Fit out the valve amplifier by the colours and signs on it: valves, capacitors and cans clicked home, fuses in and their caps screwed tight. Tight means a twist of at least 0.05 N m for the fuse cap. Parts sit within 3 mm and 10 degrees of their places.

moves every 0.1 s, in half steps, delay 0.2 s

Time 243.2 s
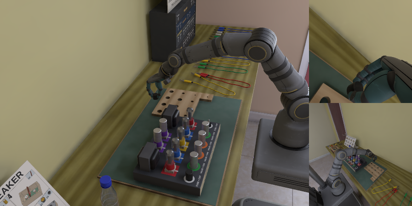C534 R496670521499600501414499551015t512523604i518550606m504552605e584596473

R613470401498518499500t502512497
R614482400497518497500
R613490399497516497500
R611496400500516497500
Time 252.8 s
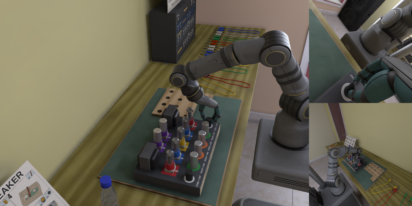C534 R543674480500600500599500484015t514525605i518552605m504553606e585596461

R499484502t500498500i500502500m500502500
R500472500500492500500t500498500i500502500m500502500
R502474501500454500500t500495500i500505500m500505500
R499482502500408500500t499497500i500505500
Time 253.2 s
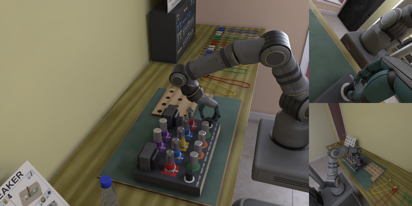C534 R542673480500600500599500484019t514523605i518554605m504555606e585596461

R499494502500372500500i500503500m500503499
R496498502500354500500
R497498500500348500500
R497498500500346500500
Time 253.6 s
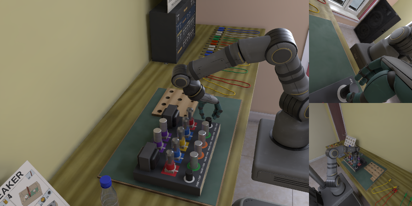C534 R542670480500600500598500521027t513520605i518559605m504560606e589594460

R497498500500346500500
R496498499500346500500
R497498497502346501500
R497500497502346501500
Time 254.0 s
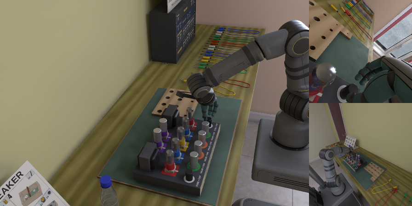C534 R542670480500600499551501586027t513520605i518559605m504560605e602589463

R500500497502346501500
R500502497500354500500e612514593
R503512497500392500500
R504524495t500505499i500498500m500498500
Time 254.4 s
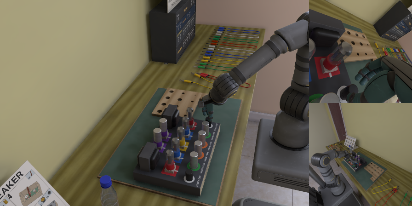C534 R542670480500600499470501596027t513520605i518559605m504560605e619587474

R503526497500474500500t500507499i500496500m500496500
R500518500t500506500i500496500m500496500
R497510503i500496500m500496500
R496506505500508500500t500498500i500496500m500496500
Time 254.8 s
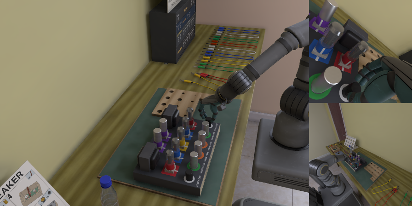C534 R542673479500600500430500572023t513523604i518558605m504558605e628588482

R495504506500546500500i500496500m500496500
R498502506500592500500i500495500m500498500
R498502506500628500500i500495500m500501500
R500502503503646500500i500495500
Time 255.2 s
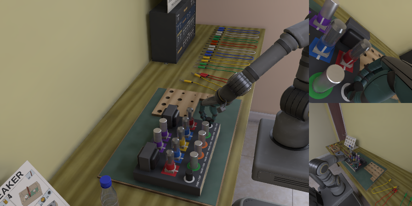C534 R542674479500600500434500575018t513522605i518553605m504554605e626588481

R500502503501652498500t500504500i499499500m500499500
R502502501501654498500t501509498i499498498m500497499
R502500501500654500500t501513497i499495497m500496499
R502500501501654498500m500497499e402536450
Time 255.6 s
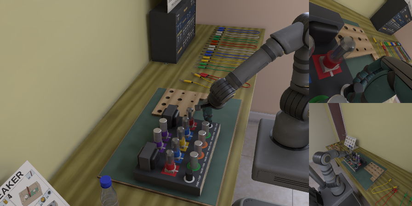C534 R542674480500600500500500600018t512521604i518550606m504554605e610587468

R503500500501652498500i500493498m500496499
R503500500500652500500
R503500500500652500500
R501500498500646500500
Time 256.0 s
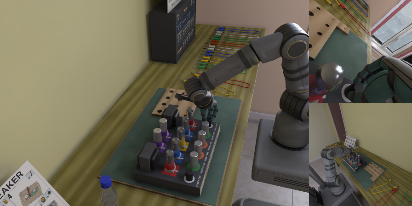C534 R542674480500600500575500567015t513524604i518550605m504553605e594592460

R500498500498606499500
R498498499498562499500
Rt501508498i499494498
Ri499493498
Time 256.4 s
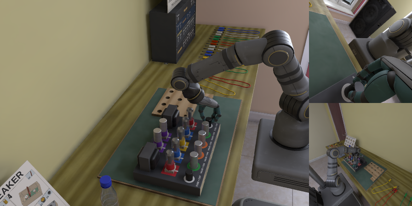C534 R543674480500600500600500495015t513524604i518550605m504553605e586596460

Rt501509497
Ri499492497
Rt500507499i499494498m500497499
Rt500502500i500498500m500499500
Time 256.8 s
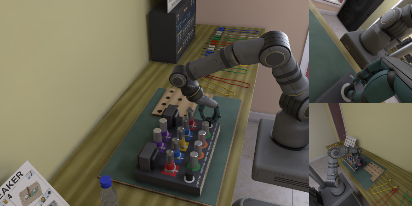C534 R543674480501600500599499483015t514524604i518551606m504553605e585597460

R499498502t500499500i500501500m500501500
R497496500t500499500i500501500m500501500
R497494500t500498500i500502500m500502500
R499482502t500497500i500502500m500502500
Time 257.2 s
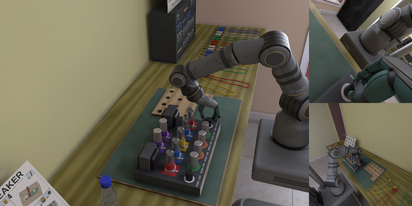C534 R543674480501600500599499483017t514523604i518553606m504554606e585597460

R502474501500492500500t500496500i500503500m500504500
R500474503500454500500t500498500i500503499
R500484503500408500500
R499492502500372500500i500504500
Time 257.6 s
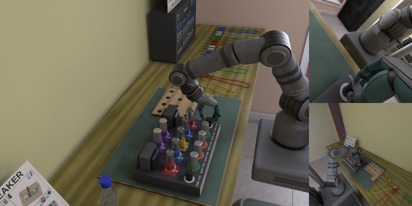C534 R542672480500600500599500485023t514521604i518556606m503556606e585596461

R497498500500354500500t499500500i499503500
R497498500500348500500
R494498501500346500500
R496498499500346500500
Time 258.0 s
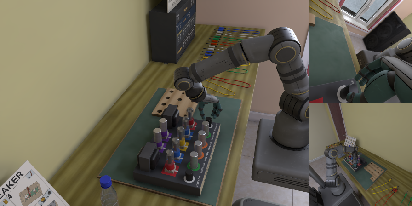C534 R542670480500600500587500549027t513520604i518559605m503559606e594592460

R496498499500346500500i500499500
R497500497500346500500
R500500497500344500500
R500500497500346500500e621502595
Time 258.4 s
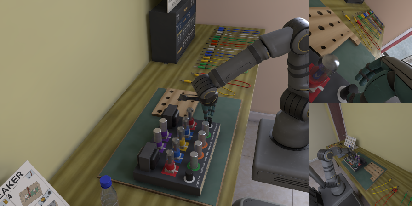C534 R542670480500600499533501595027t513520604i517560605m503559606e605588465

R500502497502352501500
R501512496502392501500
R503524497t500502500i500497500m500496499
R503524497500474500500t500505500i500495500m500494499
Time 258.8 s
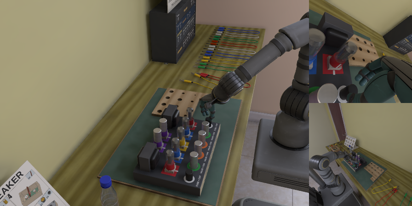C534 R542670479500600500444500583026t513520604i518559605m503559606e627588481

R500518500i500495500
R497510503t500504500i500495500m500495500
R496506505500508500500t500499500i500495500m500501500
R498504506500548500500t499500500i500499500m500501500
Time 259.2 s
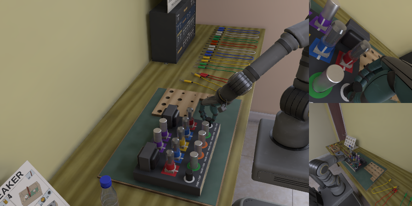C534 R542673479500600500430500571019t513523604i518555605m503555605e628588482

R498504506500592500500t500505499i500498499m500499500
R499502504500630500500t501511497i500497498m500497499
R499502504500646500500t502513497i500495498m500496499
R500502503500652500500
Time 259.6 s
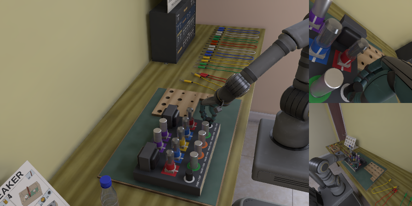C534 R542674479500600500444500583019t512522605i518552605m503554605e624587478

R500500503500654500500
R502500504501656498500e392530433
R502500504501656498500m500497499
R502500501501656498500
